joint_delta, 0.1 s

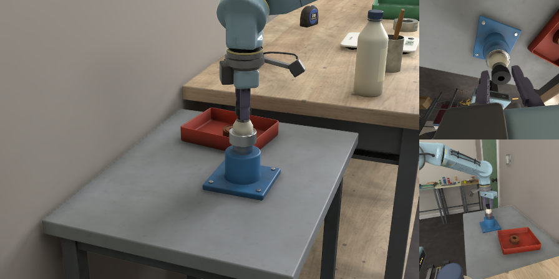R joints -16 36 10 76 -30 82 -26, 601 216 152, 0 -1 -100, 49 -87 1, 37. Torso joints 458. Camera 262 1191 555, 35 -84 -41, -92 -38 -1

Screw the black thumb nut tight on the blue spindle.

R541492561524468487258500
